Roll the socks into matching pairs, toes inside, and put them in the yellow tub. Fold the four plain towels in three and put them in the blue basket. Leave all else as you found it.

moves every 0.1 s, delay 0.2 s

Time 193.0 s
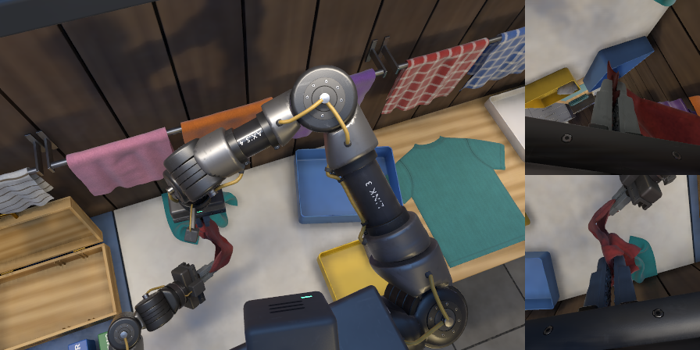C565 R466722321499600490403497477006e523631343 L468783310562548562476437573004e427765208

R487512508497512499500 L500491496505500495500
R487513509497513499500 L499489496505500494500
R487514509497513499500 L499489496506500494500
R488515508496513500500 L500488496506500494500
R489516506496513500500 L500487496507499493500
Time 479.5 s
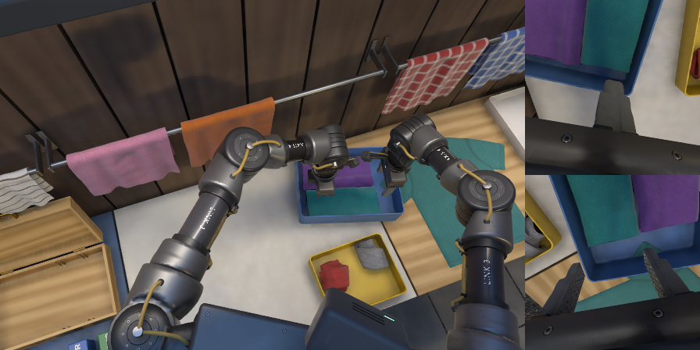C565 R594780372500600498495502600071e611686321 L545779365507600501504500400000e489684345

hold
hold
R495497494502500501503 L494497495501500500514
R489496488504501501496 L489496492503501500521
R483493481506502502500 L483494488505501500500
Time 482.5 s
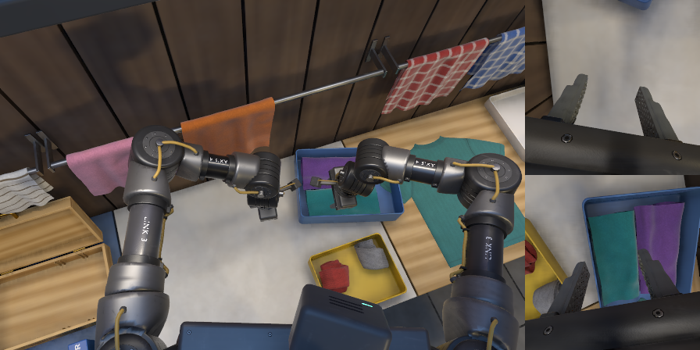C565 R548772360487597519482479596058e616686330 L501772351505598522519520404058e446678342

B500500567
B500500560
B500500549
B500500538
R503500500 L502500500 B500500524
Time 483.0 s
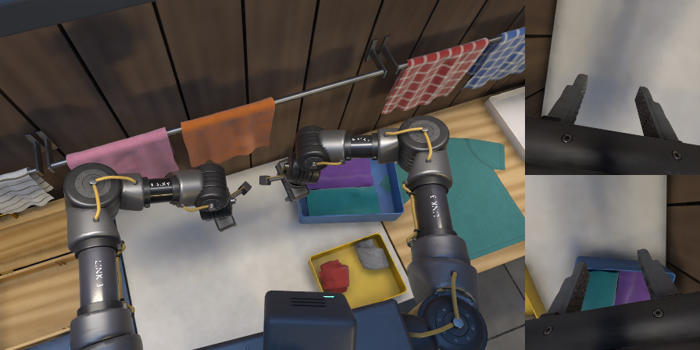C565 R511772364483597515457479588058e581686355 L468772343499598522543520412058e416678317

L503500501 B500500510
hold
R502500500
hold
hold
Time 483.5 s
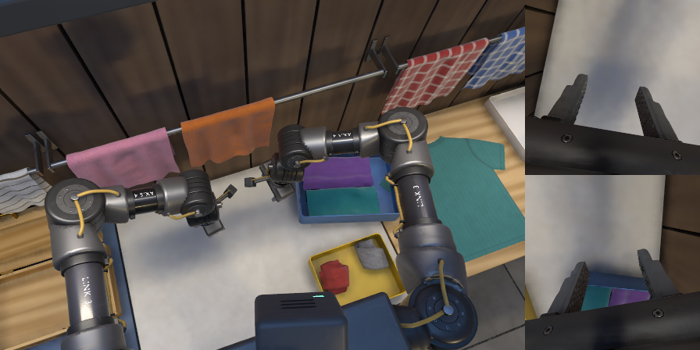C565 R506772364482597515453479586058e576686358 L464772341498598522547520414058e412678313

R499499500
hold
hold
hold
R500500499500500504500 L499499500503501498500
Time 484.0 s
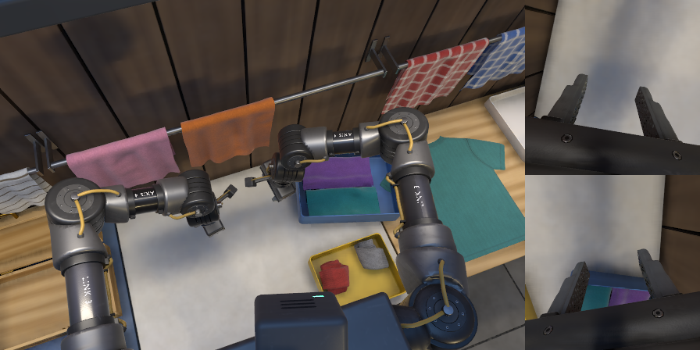C565 R506772364482597515453479586058e576686358 L464772341498598522547520414058e412678313

R499499499500499507500 L498499500507503495500
R500498498501499511500 L498498501511505492500
R499497498501498515500 L498497501513507491500
R500497498502498517500 L498497502515508491500
R501497498503498517500 L499497502517508491500
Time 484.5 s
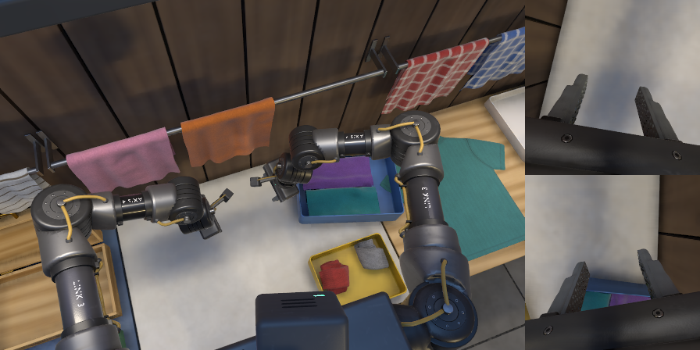C565 R506772363469594515456472585058e587689356 L463772341508594534544527414058e403680308

R501496498505498517500 L500496503518508493500
R500496499507497517500 L500496503518508495500
R500496499509497516500 L500496503519508497500e471526470
R501496500511497515500 L501496503520507498500
R501495500513496515500 L501495503520507499500
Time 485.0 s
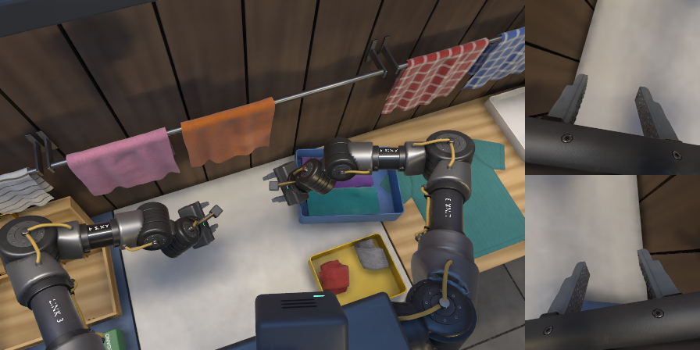C565 R506770363445581520462455580058e603696350 L463770343523580555537545419058e388689298

R501495500514496515500 L500495504520507501500
R501495501515497514500 L499494504520507502500
R502495501516498513500 L499495504520506503500
R501495502517498512500e515519480 L499495505521505503500
R501495502517497511500 L500495505521505504500
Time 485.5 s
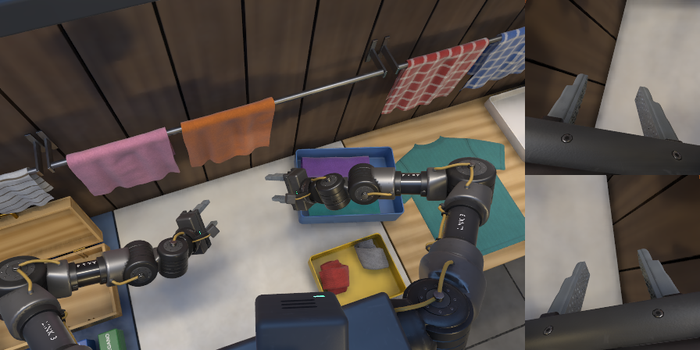C565 R507768363427560533471430565058e618706339 L463768344530559575527570434058e379705282

R501495503518497510500 L500494504521505505500
R502495502518498510500 L500494505520505506500e509525488
R502494501519499509500 L500494505520504507500e510523491
R502494502519500509500 L500494505520502507500e512522492
R501494502519501508500 L499494505520501507500e514523492
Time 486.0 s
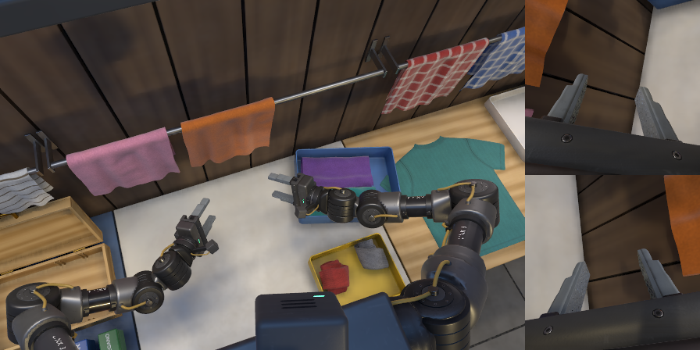C565 R508765364416532545484408537058e624717328 L463765347533532589514592462058e381723271

R501494502519503508500 L499493505520499507500e515522494
R501493503519505508500 L497493506520497507500
R502493506518507508500 L496492507519496506500
R501492508517508509500 L495491508519495505500
R500492510517508509500 L494491509519494505500
